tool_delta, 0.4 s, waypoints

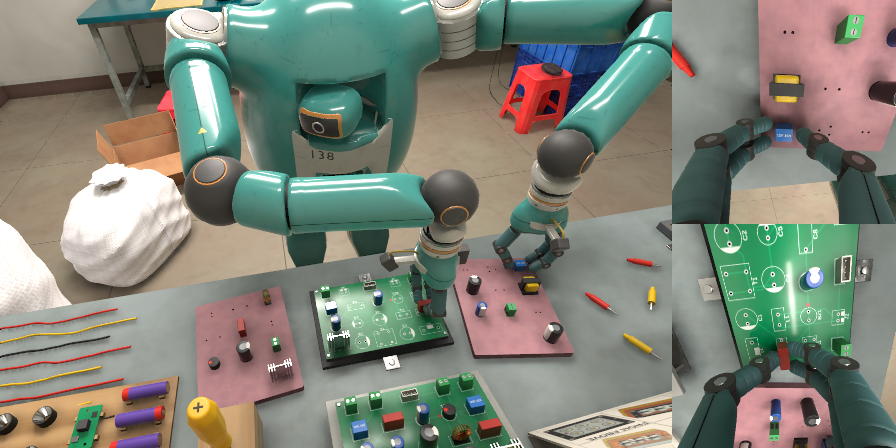R 132 550 407, 1 100 6, -12 -6 99, 5, tips 0 -11 145, 12 10 146, -12 12 146. L 325 562 502, 0 100 0, -100 0 1, 26, tips 0 22 145, 12 -21 146, -12 -21 146. Base. Camera 594, -3 67 74, 100 4 0

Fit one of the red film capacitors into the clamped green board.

R502499500499499501495t500515492i500488495m500489496 L500500501500500500501t500500500i500500500m500500500
